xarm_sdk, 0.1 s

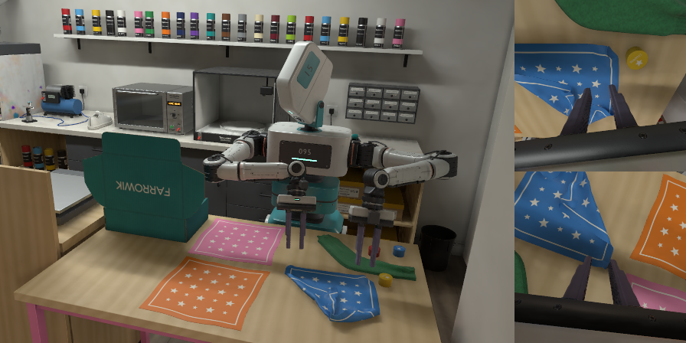R 469 37 79, 50 12 -86, 28 -96 3, 32. L 521 267 91, 33 0 -95, -20 98 -7, 33. Base. Camera 1704 224 747, -92 -24 -32, -27 96 4
right.set_servo_cartesian([469.1, 37.2, 78.9, 178.1, -30.5, 17.1])
right.set_gripper_position(216)
left.set_servo_cartesian([520.9, 267.1, 90.7, -175.7, 18.6, -167.1])
left.set_gripper_position(218)
base.move(0.0, 0.0, 0.0)

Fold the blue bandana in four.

right.set_servo_cartesian([467.6, 37.1, 76.9, 179.1, -31.1, 10.6])
left.set_servo_cartesian([499.8, 273.3, 85.7, -178.3, 18.3, -174.5])
